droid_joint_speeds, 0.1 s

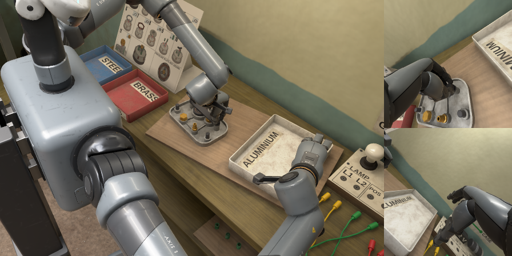R joints -16 85 -2 113 -56 10 128, 540 -289 196, 49 19 -85, 73 45 52, 96, tips 17 -13 122, 29 106 123, 6 107 125, -18 107 121. L joints 101 40 -109 102 -116 72 -60, 518 60 72, 0 1 -100, -87 -49 -1, 8, tips 16 -34 124, 25 -59 125, 6 -58 124, -14 -43 56. Torso joints 767. Camera -60 -655 969, 39 58 -72, 84 -54 2

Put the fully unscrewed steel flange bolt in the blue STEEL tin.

[-0.01, -0.01, 0.01, 0.00, 0.00, 0.01, -0.01, 0.00, 0.000, 0.000, 0.000, 0.000, 0.000, 0.000, 0.000, 0.000, 0.000, 0.000, 0.000, 0.000, -0.24, -0.45, 0.23, -0.83, 0.72, 0.88, 1.00, 1.00, 0.000, 0.000, 0.000, 0.000, 0.000, 0.000, 0.000, 0.000, 0.000, 0.000, 0.000, 0.000, 0.000]
